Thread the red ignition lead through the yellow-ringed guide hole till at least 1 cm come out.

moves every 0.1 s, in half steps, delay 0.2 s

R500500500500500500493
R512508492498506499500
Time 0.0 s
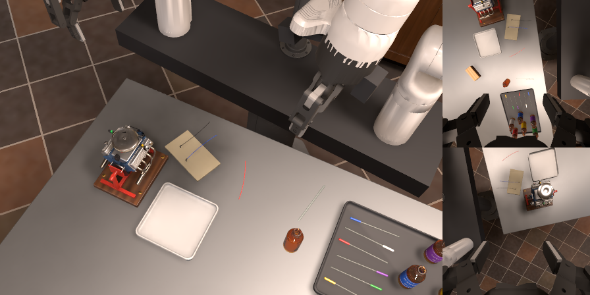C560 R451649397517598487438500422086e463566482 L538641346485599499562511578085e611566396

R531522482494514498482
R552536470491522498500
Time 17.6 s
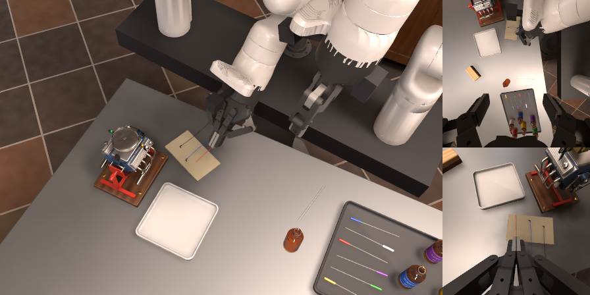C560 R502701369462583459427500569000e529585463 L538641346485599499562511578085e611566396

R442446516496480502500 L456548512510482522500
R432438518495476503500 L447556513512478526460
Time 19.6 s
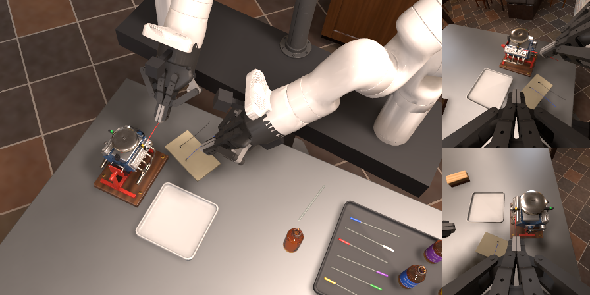C560 R476685374472579445411500545000e498569476 L499683355428569499506509599000e612573364

L486504501502496507500e528566387
L484502500501496508500e515560408
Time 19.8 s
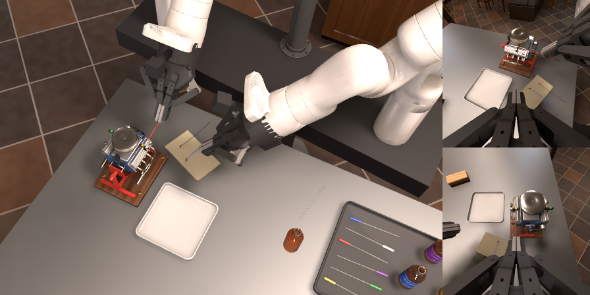C560 R476685374472579445411500545000e498569476 L498686356428569499505507600000e615579351

L485508503502496507500e503560419
L480516504502492510500e487572413
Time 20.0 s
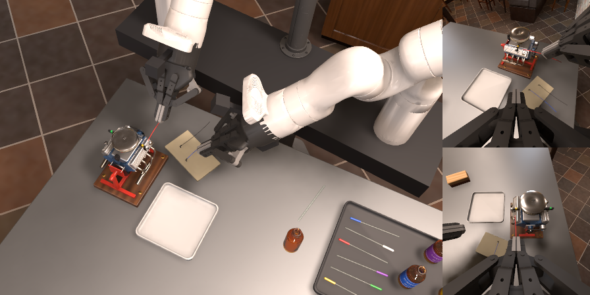C560 R476685374472579445411500545000e498569476 L496686356425567498503507600000e617585341

L477524509504490511500
L470526514505490512500e455588417
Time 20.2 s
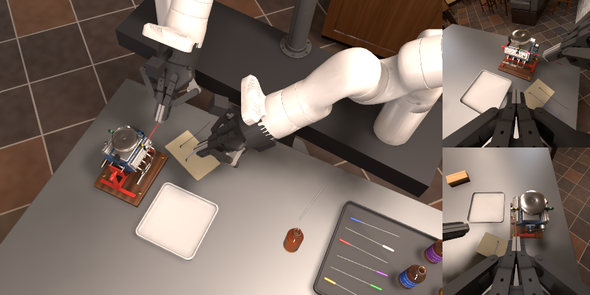C560 R476685374472579445411500545000e498569476 L495687355424565497501506600000e616593333

L468528512505492512500e445580435
L469528515504492514500
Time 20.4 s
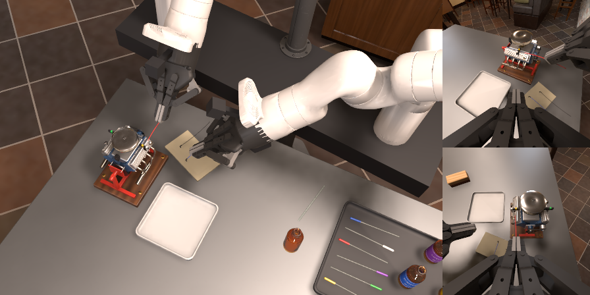C560 R476685374472579445411500545000e498569476 L492690356422562495497504600000e611602323

L470530514504490511500
L478520513502494507500
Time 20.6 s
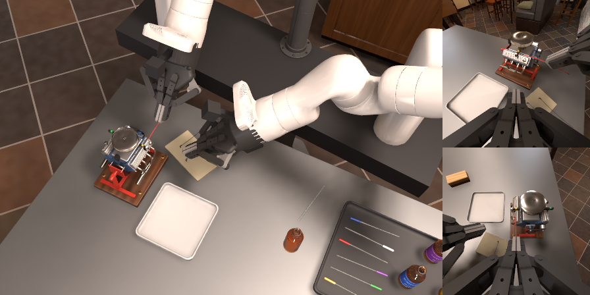C560 R476685374472579445411500545000e498569476 L488694358418557494493501600000e605611317

hold
hold
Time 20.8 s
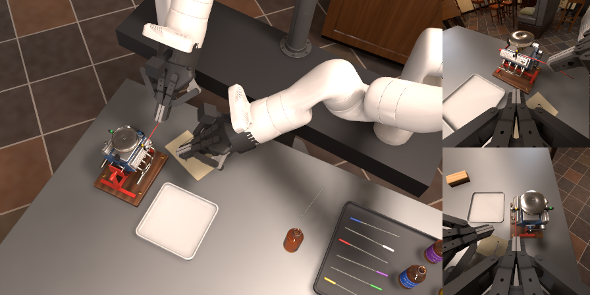C560 R476685374472579445411500545000e498569476 L485696359417555492491500600000e599617313

hold
hold
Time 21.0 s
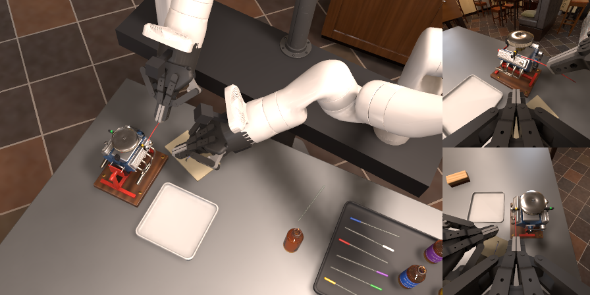C560 R476685374472579445411500545000e498569476 L485696360417554492490500600000e598618313

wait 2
R494500495
R491500489
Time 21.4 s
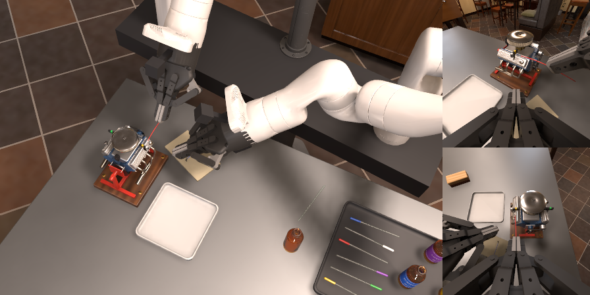C560 R476685374472579445411500545000e498569476 L485696360417555492490500600000e598618313

R492500491
R497498495
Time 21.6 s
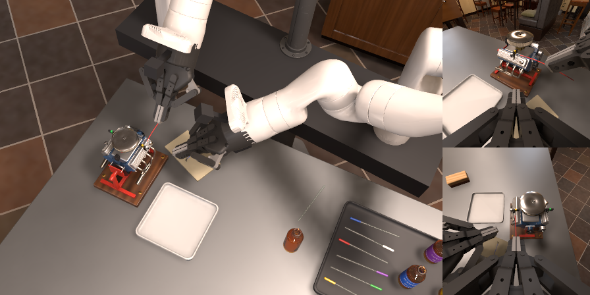C560 R475685372472579445411500545000e498569475 L485696360417555492490500600000e598618313

R498498496
R500500497
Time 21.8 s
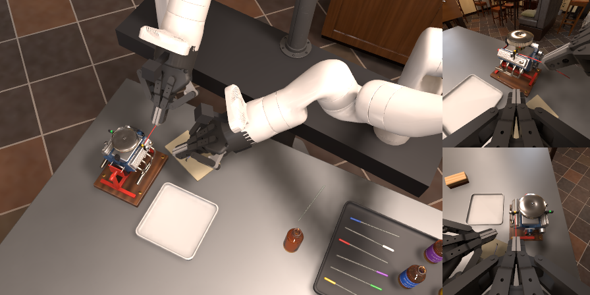C560 R474685372472579445411500545000e498570475 L485696360417555492490500600000e598617313

hold
hold
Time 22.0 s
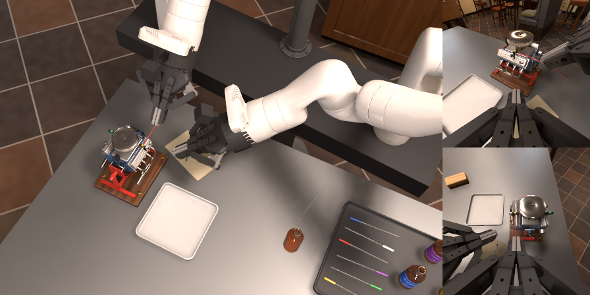C560 R474684371472579445411500545000e498570475 L485696360417555492490500600000e598617313

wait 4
R498500499
R498500496
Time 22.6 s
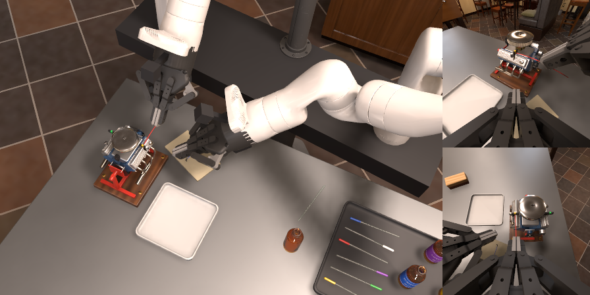C560 R474685371472579445411500545000e498570475 L485696360417555492490500600000e598617313

R498500496
R500500497
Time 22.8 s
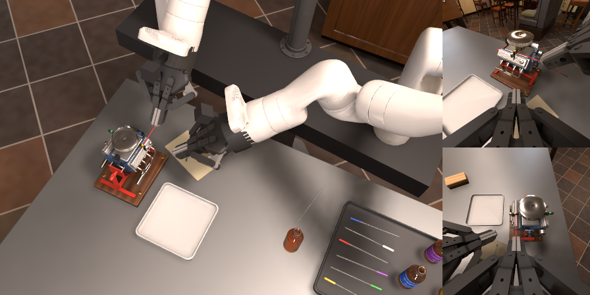C560 R474685371472579445411500545000e498570474 L485696360417555492490500600000e598617313

hold
hold
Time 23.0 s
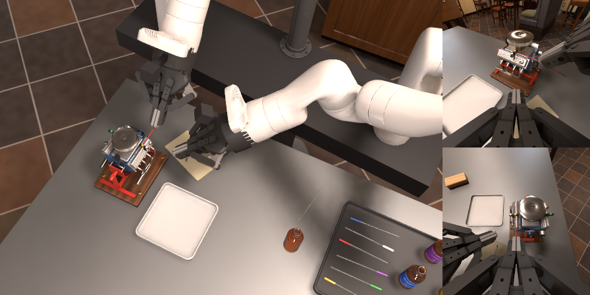C560 R474685371472579445411500545000e498570474 L485696360417555492490500600000e598617313

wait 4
R497500495
R495500488
R493500484
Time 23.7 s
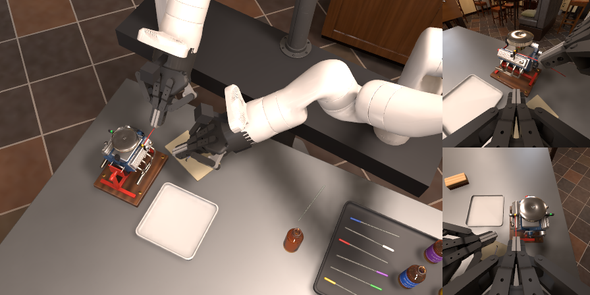C560 R474685371472579445411500545000e498570473 L485696360417555492490500600000e598617313

R493500484
R491500482
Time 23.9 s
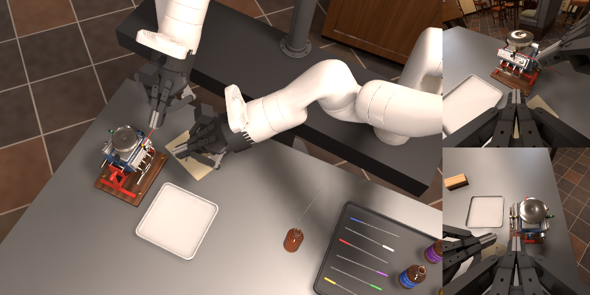C560 R473685369472579445411500545000e498570472 L485696360417555492490500600000e598617313

R493500484
R495500490
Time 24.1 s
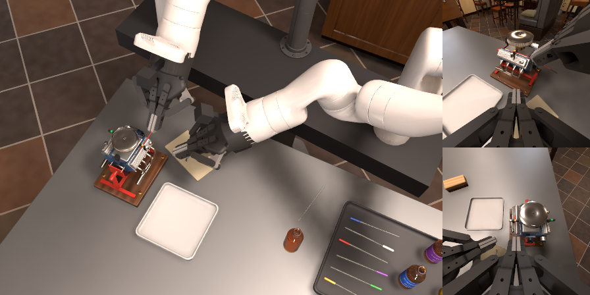C560 R472685367472579445411500545000e498570470 L485696360417555492490500600000e598617313

hold
hold
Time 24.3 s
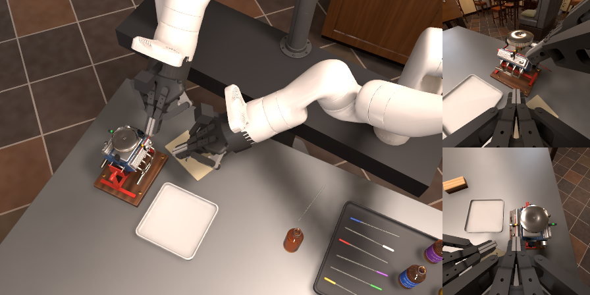C560 R472685365472579445411500545000e498571469 L485696360417555492490500600000e598617313

R500498500498500499515
hold
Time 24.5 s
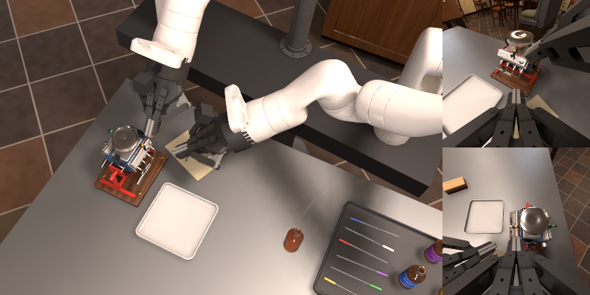C560 R472685365472579445411500545000e498571469 L485696360417555492490500600000e598617313

R500500500
hold
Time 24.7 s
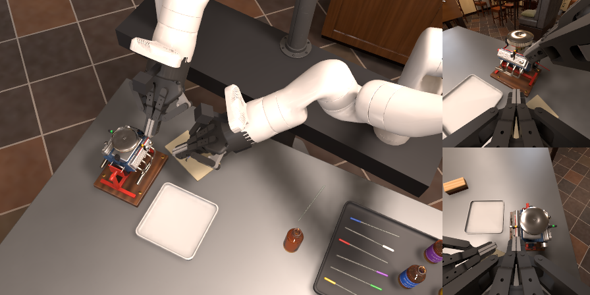C560 R472684365473579445411501545000e498570469 L485696360417555492490500600000e598617313

hold
hold
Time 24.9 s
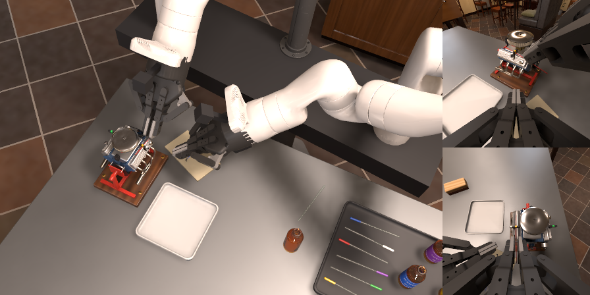C560 R472685365473579445411501545015e498570469 L485696360417555492490500600000e598617313

R502498501 L503498500
R504484508 L513486500501500496500
R508468515500500500536 L524472502502498491540
